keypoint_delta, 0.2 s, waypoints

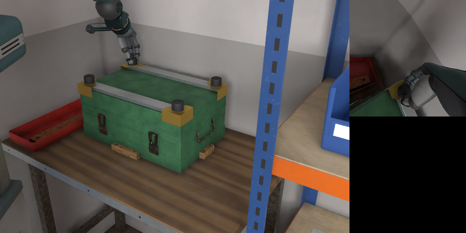R -152 435 1276, 16 99 0, 22 -4 98, 23, tips 12 27 124, 22 65 125, 4 66 125. Base. Camera 634, 0 46 89, 100 1 0

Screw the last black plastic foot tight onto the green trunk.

R511498498480502520480503488t507522493i498485495m500492497 B500500500
